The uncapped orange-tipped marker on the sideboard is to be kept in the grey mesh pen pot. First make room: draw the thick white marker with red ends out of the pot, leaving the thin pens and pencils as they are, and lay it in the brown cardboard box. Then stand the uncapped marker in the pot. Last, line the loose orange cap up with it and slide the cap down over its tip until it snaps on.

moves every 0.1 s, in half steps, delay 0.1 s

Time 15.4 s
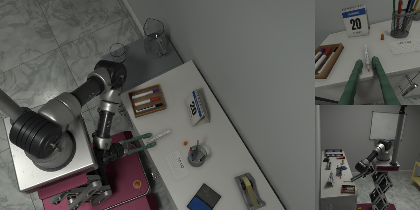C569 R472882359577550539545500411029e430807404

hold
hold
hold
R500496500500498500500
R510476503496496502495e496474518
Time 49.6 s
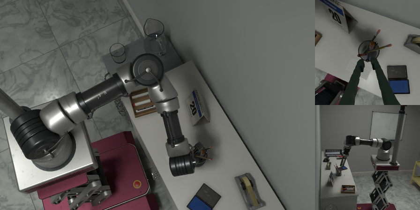C569 R515855330519594527587496451019e469747379

R496468498502502502497
R513466507507506511500
R535468516514512520500e518502468
R550478523518516524500e525518458
R555490528519518526500
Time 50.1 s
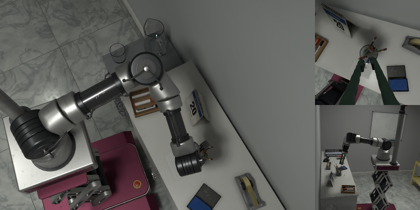C569 R519846331513594531584506447016e470741375

R559496532519518528500
R557502530519518528500
R550506525518518522500
R538506520514514516500
R519504512507508509500
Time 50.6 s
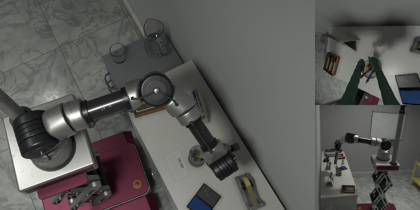C569 R535846339495589545569536437016e477747360

hold
hold
hold
hold
hold
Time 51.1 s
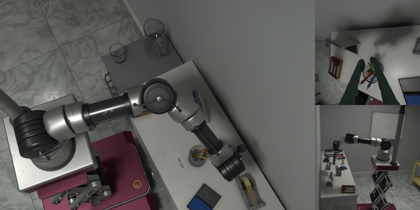C569 R537847341493587548565540436016e479749356

R492512501
R488524503
R487530505
R489526505
R492514503
